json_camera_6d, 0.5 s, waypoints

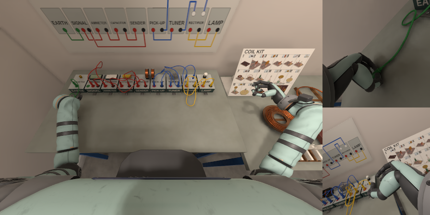R 410 -89 492, -85 -17 49, 42 -78 46, 11, tips 15 23 91, 14 56 91, 5 36 62. L -514 72 630, 0 50 86, 100 -8 5, 0, tips 14 -30 89, 16 -47 90, 5 -36 57. Base. Head 0 55. Camera 577, 0 -50 -86
{"right": {"position": [0.410, -0.089, 0.492], "rotation": [-0.308, -0.598, -0.740, 0.424, -0.782, 0.456], "gripper": 0.011, "thumb": [0.015, 0.023, 0.091], "index": [0.014, 0.056, 0.091], "middle": [0.005, 0.036, 0.062]}, "left": {"position": [-0.514, 0.072, 0.630], "rotation": [-0.096, -0.860, 0.502, 0.995, -0.081, 0.051], "gripper": 0.000, "thumb": [0.014, -0.030, 0.089], "index": [0.016, -0.047, 0.090], "middle": [0.005, -0.036, 0.057]}, "base": [0.000, 0.000, 0.000], "head": [0.001, 0.962]}

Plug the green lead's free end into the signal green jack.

{"right": {"position": [0.411, -0.089, 0.492], "rotation": [-0.311, -0.599, -0.738, 0.424, -0.782, 0.457], "gripper": 0.011, "thumb": [0.015, 0.023, 0.091], "index": [0.014, 0.056, 0.092], "middle": [0.005, 0.037, 0.061]}, "left": {"position": [-0.515, 0.055, 0.603], "rotation": [-0.096, -0.860, 0.501, 0.995, -0.081, 0.051], "gripper": 0.000, "thumb": [0.018, -0.048, 0.077], "index": [0.020, -0.028, 0.077], "middle": [0.005, -0.036, 0.054]}, "base": [0.001, 0.001, 0.000], "head": [0.000, 0.960]}
